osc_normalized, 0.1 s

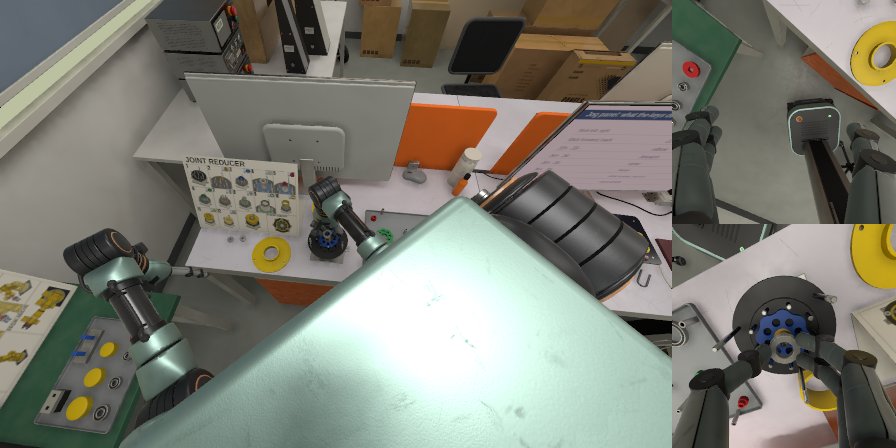R 438 -255 128, 0 0 -100, 89 45 0, 24, tips 0 -21 145, 12 20 146, -12 20 146. L 501 200 243, 0 0 -100, -16 -99 0, 126, tips 0 75 145, 12 -74 147, -12 -74 147. Base. Camera 106 -40 886, 39 -30 -87, -60 -80 0

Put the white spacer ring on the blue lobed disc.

[-0.003, -0.003, -0.007, 0.000, 0.000, 0.000, 0.85, 0.000, 0.000, 0.000, 0.000, 0.000, 0.000, 0.000, 0.000, 0.000, 0.000, 0.000, 0.000, 0.000, 0.000, 0.000, -1.00, 0.000, 0.000, 0.000, 0.000, 0.000, 0.000, 0.000, 0.000, 0.000, 0.000, 0.000, 0.000]
